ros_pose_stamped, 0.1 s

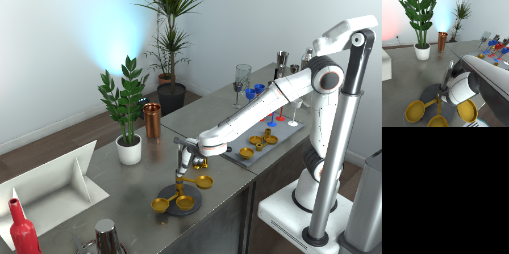R 454 354 163, 26 29 -92, 77 -63 2, 13, tips 22 42 177, 22 90 178, 9 64 89, -15 61 79, -31 59 72. Base. Camera -532 1072 1115, 67 -52 -53, -61 -79 0
pose: {position: {x: 0.4537, y: 0.3543, z: 0.1635}, orientation: {x: -0.885, y: -0.420, z: -0.184, w: 0.078}}
gripper: {position: 0.0134}
thumb: {thumb_x: 0.0222, thumb_y: 0.0421, thumb_z: 0.1768}
index: {index_x: 0.0220, index_y: 0.0898, index_z: 0.1777}
middle: {middle_x: 0.0095, middle_y: 0.0640, middle_z: 0.0889}
ring: {ring_x: -0.0146, ring_y: 0.0609, ring_z: 0.0791}
little: {little_x: -0.0313, little_y: 0.0594, little_z: 0.0721}
base: {forward: 0.0000, left: 0.0000, turn_left: 0.000}

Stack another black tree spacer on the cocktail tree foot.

pose: {position: {x: 0.4537, y: 0.3536, z: 0.1637}, orientation: {x: -0.885, y: -0.420, z: -0.183, w: 0.077}}
gripper: {position: 0.0157}
thumb: {thumb_x: 0.0223, thumb_y: 0.0402, thumb_z: 0.1768}
index: {index_x: 0.0220, index_y: 0.0917, index_z: 0.1777}
middle: {middle_x: 0.0095, middle_y: 0.0640, middle_z: 0.0891}
ring: {ring_x: -0.0149, ring_y: 0.0614, ring_z: 0.0787}
little: {little_x: -0.0303, little_y: 0.0587, little_z: 0.0724}
base: {forward: -0.0001, left: 0.0000, turn_left: 0.000}
